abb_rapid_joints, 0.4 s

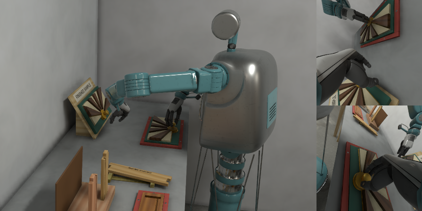R joints 36 30 -53 123 49 -75 -11, 351 -29 820, 0 -1 -100, 22 98 -1, 28, tips 17 25 125, 24 68 125, 6 68 126. L joints 98 55 -111 96 117 -33 -91, 542 220 863, 48 -2 -88, 19 98 8, 26, tips 15 -18 124, 15 -75 126, 7 -44 74. Torso joints 272. Base. Camera -404 1533 1529, 45 -83 -34, -86 -50 7
T_ROB_R: MoveAbsJ [36.4,29.5,-53.3,123.3,49.3,-75.4,-11.0], vmax, fine, tool0;
T_ROB_R: g_MoveTo 27.7;
T_ROB_R: Set_thumb [16.8,25.2,124.8];
T_ROB_R: Set_index [24.3,68.0,125.4];
T_ROB_R: Set_middle [6.4,67.7,125.5];
T_ROB_L: MoveAbsJ [97.8,55.2,-111.4,96.1,116.9,-32.8,-90.6], vmax, fine, tool0;
T_ROB_L: g_MoveTo 26.0;
T_ROB_L: Set_thumb [15.2,-18.4,124.4];
T_ROB_L: Set_index [15.3,-75.1,125.6];
T_ROB_L: Set_middle [6.6,-43.7,74.2];
Set_torso [272.0];
Set_base [0.0,0.0,0.0];

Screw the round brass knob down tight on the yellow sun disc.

T_ROB_R: MoveAbsJ [52.5,23.1,-61.2,102.1,82.7,-86.6,-63.2], vmax, fine, tool0;
T_ROB_R: g_MoveTo 29.2;
T_ROB_R: Set_thumb [14.6,28.1,124.8];
T_ROB_R: Set_index [23.3,67.1,125.4];
T_ROB_R: Set_middle [6.5,67.4,125.5];
T_ROB_L: MoveAbsJ [97.7,55.2,-111.3,96.0,117.0,-32.8,-90.8], vmax, fine, tool0;
T_ROB_L: Set_thumb [15.2,-18.1,124.4];
T_ROB_L: Set_index [15.3,-74.9,125.6];
T_ROB_L: Set_middle [6.6,-43.8,73.6];
Set_base [-0.1,0.0,0.0];
